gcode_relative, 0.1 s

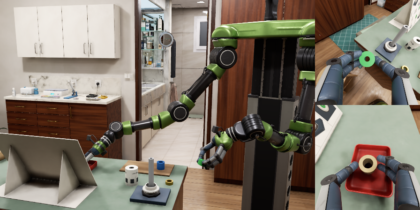R 656 -709 837, 40 -61 -68, -83 -56 1, 43, tips 0 -30 145, 12 30 146, -12 30 147. L 594 -51 981, 70 -35 -62, -45 -89 0, 24, tips 0 21 145, 12 -20 146, -12 -20 146. Base. Camera 1543 442 1399, -78 -59 -18, -60 80 1

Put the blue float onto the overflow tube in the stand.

T1 G91 G1 X-6.0 Y9.5 Z13.6 A-0.2 B0.1 C-0.2 S45.9
T1 M100 (thumb) 0.0 -0.4 1.0
T2 G91 G1 X0.0 Y0.0 Z0.0 A0.0 B0.0 C0.0 S9.0
